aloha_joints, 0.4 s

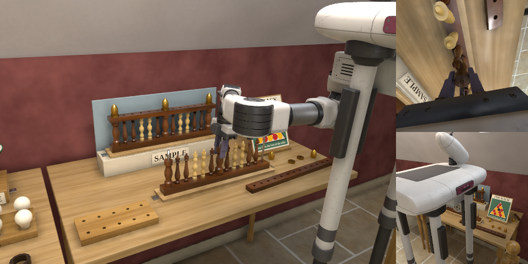R joints -96 95 94 128 96 88 57, 564 228 121, 1 13 -99, -100 1 -1, 29. Torso joints 632. Base. Camera -353 861 635, 80 -47 -36, -50 -87 3
[-1.667, 1.652, 1.639, 2.238, 1.668, 1.529, 1.002, 0.27, 0.632, 0.000, 0.000, 0.000]

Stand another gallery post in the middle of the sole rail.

[-1.667, 1.647, 1.646, 2.239, 1.670, 1.526, 1.000, 0.48, 0.632, 0.000, 0.000, 0.000]
